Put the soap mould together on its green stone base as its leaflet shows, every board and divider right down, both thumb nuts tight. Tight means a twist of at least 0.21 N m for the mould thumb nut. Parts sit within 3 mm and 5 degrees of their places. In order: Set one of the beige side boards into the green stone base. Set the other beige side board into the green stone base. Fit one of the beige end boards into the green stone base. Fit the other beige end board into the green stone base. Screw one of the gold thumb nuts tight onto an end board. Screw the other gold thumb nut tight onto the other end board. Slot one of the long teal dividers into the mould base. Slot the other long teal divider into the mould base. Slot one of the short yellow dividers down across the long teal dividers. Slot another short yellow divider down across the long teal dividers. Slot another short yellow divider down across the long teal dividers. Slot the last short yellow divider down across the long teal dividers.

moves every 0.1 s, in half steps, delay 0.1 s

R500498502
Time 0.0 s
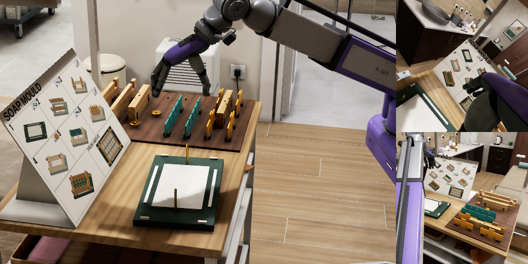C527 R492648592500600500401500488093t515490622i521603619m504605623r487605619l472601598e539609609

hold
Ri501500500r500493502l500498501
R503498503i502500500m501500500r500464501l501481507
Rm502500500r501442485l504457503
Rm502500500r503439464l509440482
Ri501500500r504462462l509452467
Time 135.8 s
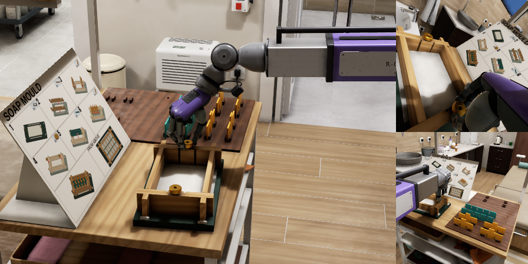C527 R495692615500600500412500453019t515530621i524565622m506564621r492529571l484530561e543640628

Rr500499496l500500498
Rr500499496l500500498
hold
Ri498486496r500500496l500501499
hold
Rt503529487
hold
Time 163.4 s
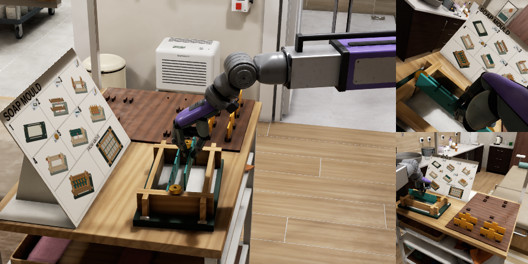C527 R498686587501600496400502506000t516541621i521556621m505556621r492531578l482532570e550635595

R502506502
hold
R500500502
hold
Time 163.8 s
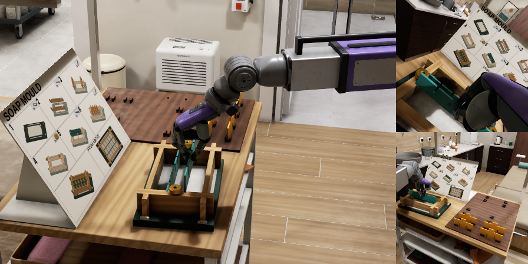C527 R498687587501600496400502506000t516541621i521556621m505556621r492531578l482532570e550636595

hold
hold
R502510502
R502522500
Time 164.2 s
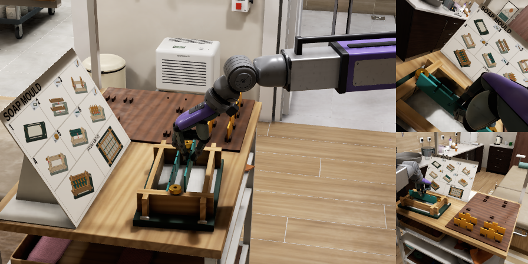C527 R498687587501600496400502506000t516541621i521556621m505556621r492531578l482532570e550636595

R502532500
R500532502
R500532502
R500530502
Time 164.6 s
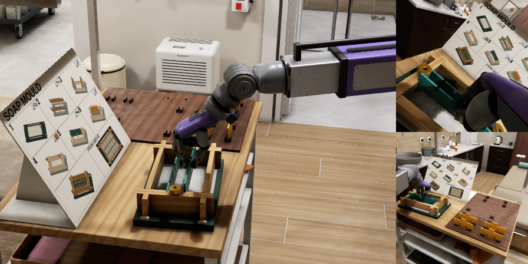C527 R498693587501600496400502506000t516541621i521556621m505556621r492531578l482532570e550641595

R502524502
R502514502
hold
hold
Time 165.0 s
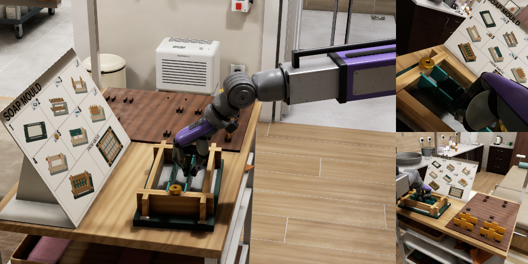C527 R498697587501600496400501506000t516541621i521556621m505556621r492531578l482532570e550644595

Rt500505498i500497499m500498499
Rt500502500i500499500m500499500
Rt500499500i500501500m500501500
hold
R500498502t500499500i500501500m500501500
R500494502t500499500i500502500m500501500
R502480502t500497500i500504500m500503500
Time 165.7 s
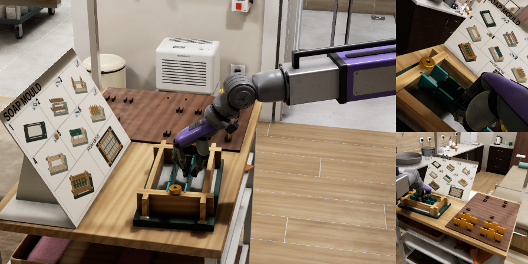C527 R498697587501600496400502506004t516539622i521558622m505557621r492531578l482532570e550644595

R503466505t500497500m500503500
R509452525t500494500i501503500m500503501
R517448552502502500500t500495500i501503500m501503501
R529454586t500496500i502503501m501503501
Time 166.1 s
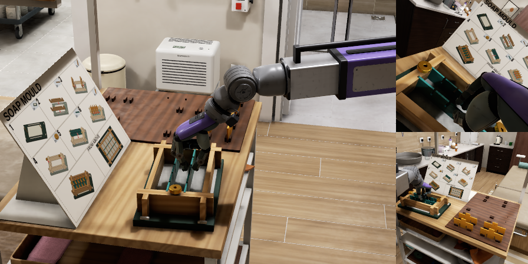C527 R499690591501600496400502506013t516534622i522562622m505561622r492531578l482532570e551638598

R536466613502504500500m501503501
R542480628500504500500i501500501
R543486632500506500500t499499500
R543490632502506502500
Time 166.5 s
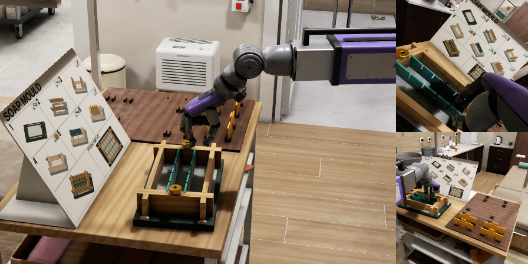C527 R505685610501600496400501508017t516532622i523564623m506564623r492531578l482532570e558634616

R543492634
R543496634502504500500
R541498632502504500500
R541498632502506500500
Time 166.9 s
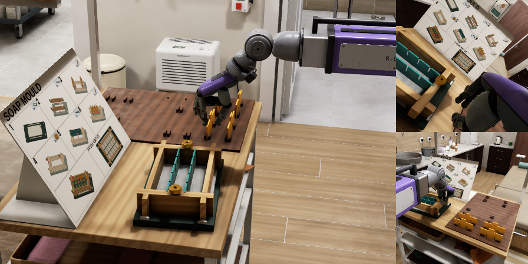C527 R512684635501600497401501511017t515531622i523564623m506564623r492531578l482532570e566633635

R543498632504506499500
R543500632
R543502632502504500500
R543504632502506502500
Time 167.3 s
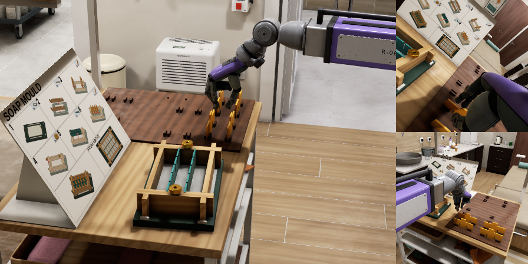C527 R521684664500600498401501514017t515531622i523564623m506564623r492531578l482532570e572634654

R543506632
R542508630504504499500
R539512627504504499500
R534516609502506500500
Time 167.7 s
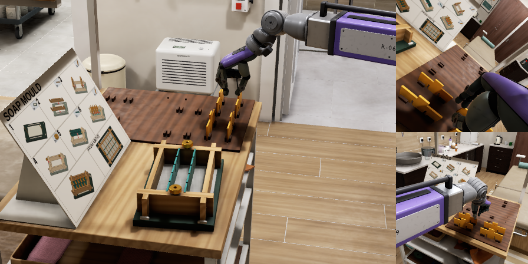C527 R528685686500600499401500517017t515531622i523564623m506564623r492531578l482532570e578635674

R527520588
R518522557502502500500
R511524530
R504516509
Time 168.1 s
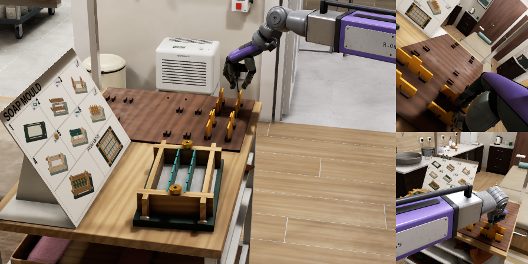C527 R532689701500600499402500519017t515531622i523564623m506564623r492531578l482532570e580639684

hold
R502500500
hold
hold
hold
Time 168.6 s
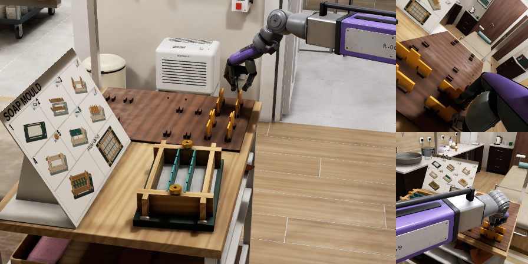C527 R533691702500600500402500519017t515531622i523564623m506564623r492531578l482532570e580639684

hold
R499500496
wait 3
R502510500
R502522500
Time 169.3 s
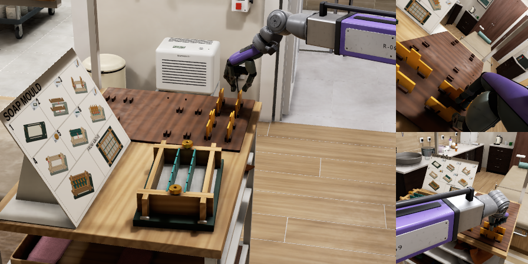C527 R532691701500600500402500519017t515531622i523564623m506564623r492531578l482532570e580640684

R502528500
R500524500
R500514500
hold
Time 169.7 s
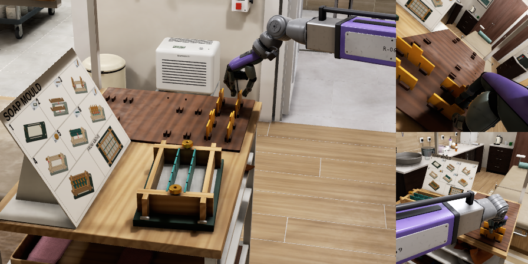C527 R533696701500600500402500519017t515531622i523564623m506564623r492531578l482532570e580644684

hold
hold
Rt500504500i499496499m499497499
hold
Rt501504500i499496499
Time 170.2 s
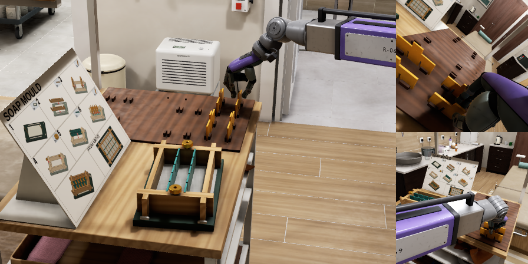C527 R533697701500600500402500519011t515535622i522560622m505561622r492531578l482532570e580644684

Rt501505500i499496499m499498500
Rt501505499i499496499m499498500
Rt501505499i499496499m499498500
Rt501506499i500496499m500497499
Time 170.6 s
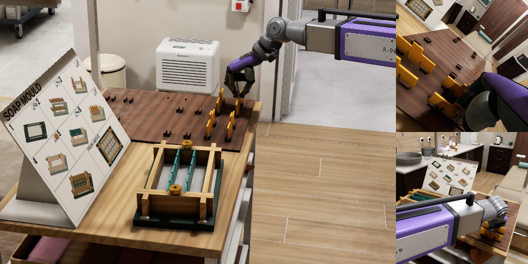C527 R533697701500600500402500519004t516539621i521556621m504559622r492531578l482532570e580644684

Ri500496499m500497499
Rt500506499m500497499
Rt500507497m500497499
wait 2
R502486500t501507498
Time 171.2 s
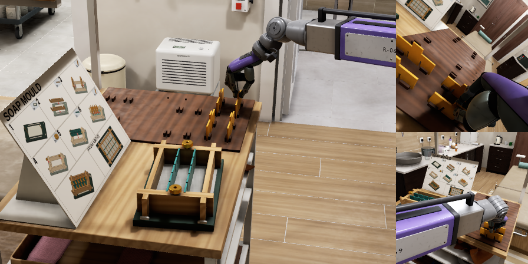C527 R533697701500600500402500519001t516541621i522556621m504557621r492531578l482532570e580644684

R502468498500502500500
R498442492500504500500
R494422483500508500500
R482414455500518500500
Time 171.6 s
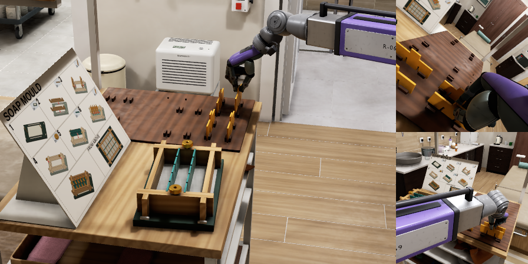C527 R532688700500600500402500521000t516541622i522556621m504557621r492531578l482532570e580636682

R472416426500530500500
R462432400500542500500
R458448388500548500500
R454464379500552502500
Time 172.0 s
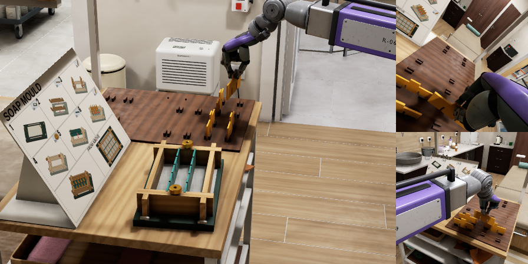C527 R526674684500600500410500544000t516541622i522556621m504557621r492531578l482532570e574626663

R452474379500552502500
R451482377500552502500
R451490376500554500500
R451496377500554500500
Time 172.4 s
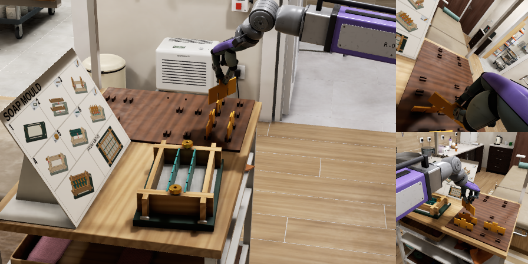C527 R517670660500600501431499572000t516541622i522556621m504557621r492531578l482532570e563623637

R451498377500554500500
R451500377500554500500
R451500377498554500500
R451502376498554500500
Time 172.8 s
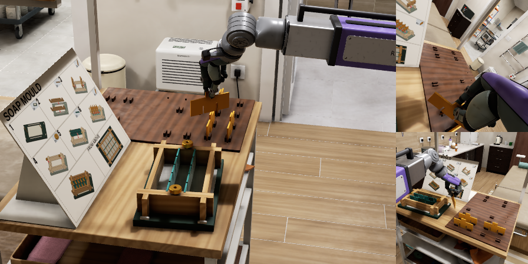C527 R508670637500600502460498592000t516541622i522556621m504557621r492531578l482532570e547623612

R451504377498552502500
R452510379500552500500
R455514383500550500500
R460520400498544500500
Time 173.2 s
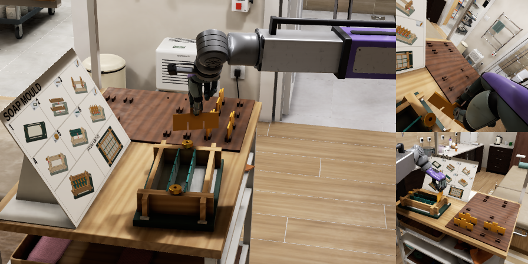C527 R498673611500600503497497600000t516541622i522556621m504557621r492531578l482532570e529624589

R469524423498534500500
R482528455498522500500
R491528479
R500518498
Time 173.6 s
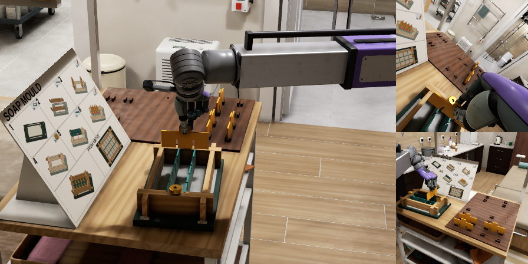C527 R494677602500600502510498599000t516541622i522556621m504557621r492531578l482532570e520628579

hold
hold
hold
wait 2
R503498503
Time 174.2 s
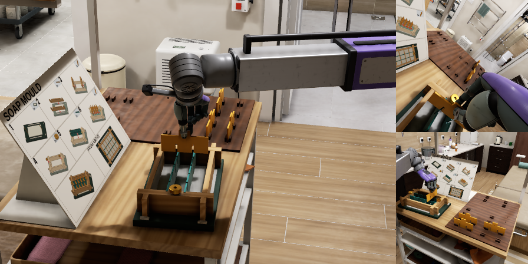C527 R494679602500600502510498599000t516541622i522556621m504557621r492531578l482532570e520629579

R503498505
hold
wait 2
R502504500498500500500
R504512499497500503500
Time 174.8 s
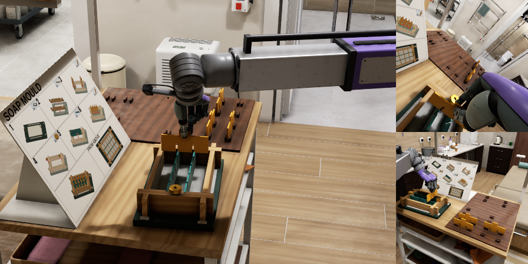C527 R494679603500600502510498600000t516541622i522556621m504557621r492531578l482532570e520629580

R504514499
R502510502
R500508502
R502508502
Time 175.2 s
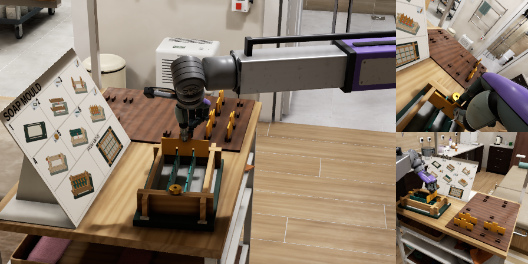C527 R494681602499600501510500600000t516541622i522556621m504557621r492531578l482532570e521631580

R502506502
hold
hold
hold
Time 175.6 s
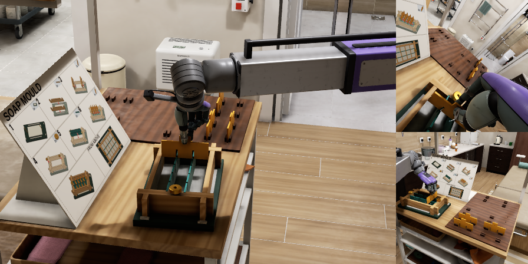C527 R494683602499600500510500600000t516541622i522556621m504557621r492531578l482532570e521632580

R502506502
R502514502
R502518502
R502518502498500500500
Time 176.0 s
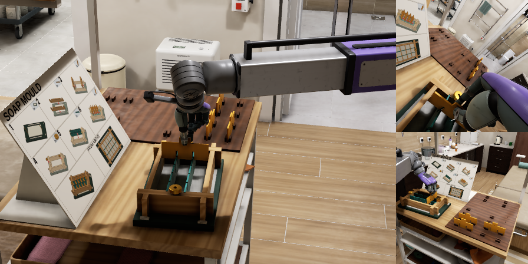C527 R494684602499600500510500600000t516541622i522556621m504557621r492531578l482532570e521634580

R502514502
R500510502
R500508502
R500506502
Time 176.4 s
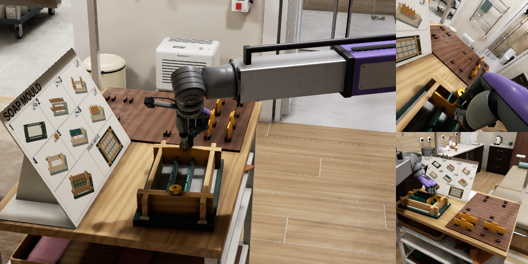C527 R494688602498600500510500600000t516541622i522556621m504557621r492531578l482532570e521636580

R502504502
hold
hold
hold
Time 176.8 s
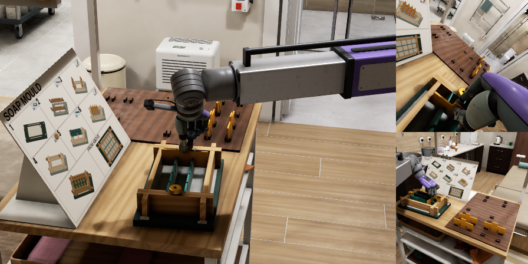C527 R494688602498600500510500600000t516541622i522556621m504557621r492531578l482532570e521637580

R502504502
R503512503498500498500
R503518503
R502518502498500500500
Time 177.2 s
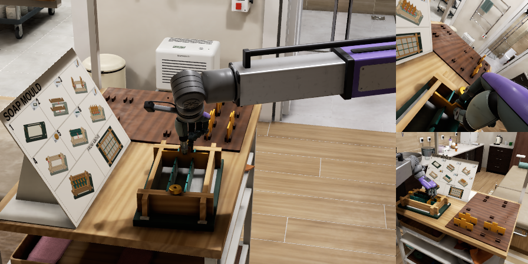C527 R494691602499600499510501600000t516541622i522556621m504557621r492531578l482532570e520639581

R502514500
R502510502
R500504502
hold
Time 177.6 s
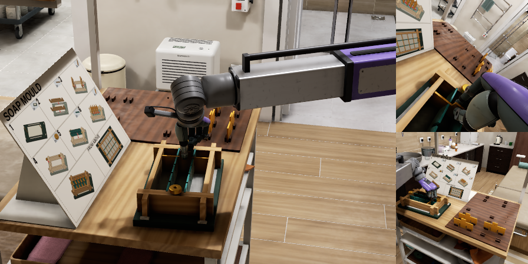C527 R494693602499600499510501600000t516541622i522556621m504557621r492531578l482532570e521641581

hold
Rt500503499i500498500m500499500
Rt500501500i500499500m500501500
Rt500499500i500501500
Rm500501500
R502498502t500499500i500501500m500501500
R502494502t500499500i500502500m500502500
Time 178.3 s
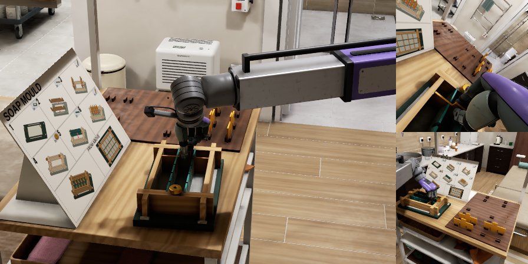C527 R494693602499600499510502600003t516540622i522558622m504558621r492531578l482532570e521641581

R502480502t500496500i500505500m499504500
R503468505500498500500t500495500i500505500m500503500
R508458527500490500500t500493500i501504500m501503501
R514456554500480500500i501503500m502502501
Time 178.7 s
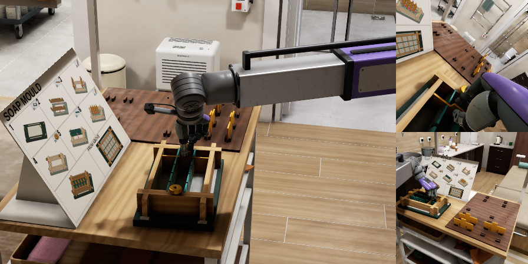C527 R495688603499600499508501600012t516535622i522563623m504562622r492531578l482532570e522637582

R523462589500464500500m502502501
R531472614502454500500t499498500i501500500
R536482631502446502500
R537488635502444502500
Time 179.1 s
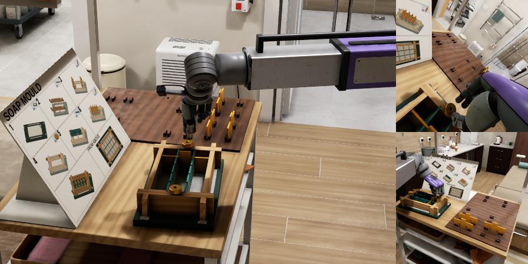C527 R499683623500600499481501598017t515531622i524564623m506564623r492531578l482532570e534632600

R537492635500444502500
R536496638502444502500
R536498638502444502500
R536498638502444502500
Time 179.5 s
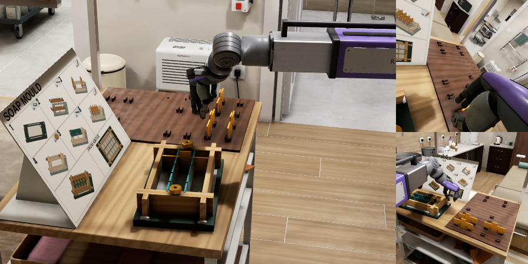C527 R505682645500600499450501587017t515531622i524563623m506564623r492531578l482532570e549632625

R535498636502444502500
R535500636502444502500
R535504636502446502500
R535506634500446500500
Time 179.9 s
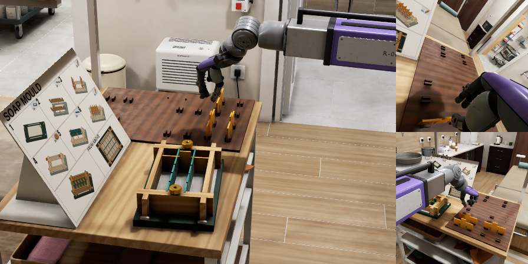C527 R511682671500600499422500563017t515531622i524563623m506564623r492531578l482532570e560632652

R534512632500446500500
R531516626502446500500
R527522607502456502500
R521526581502466502500
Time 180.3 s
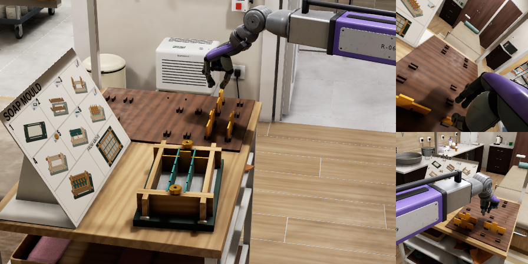C527 R517685695500600499405500533017t515531622i524563623m506564623r492531578l482532570e566635679

R515530550502478500500
R507528525
R504520507500496500500
hold
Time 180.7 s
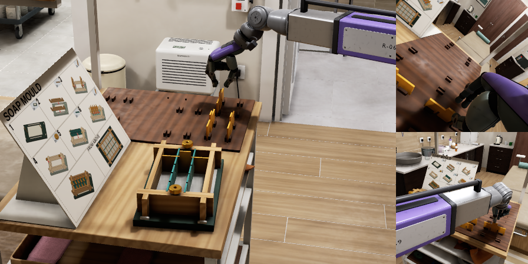C527 R519690704500600500402500520017t515531622i524563623m506564623r492531578l482532570e567639688

hold
hold
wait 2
R499498496
hold
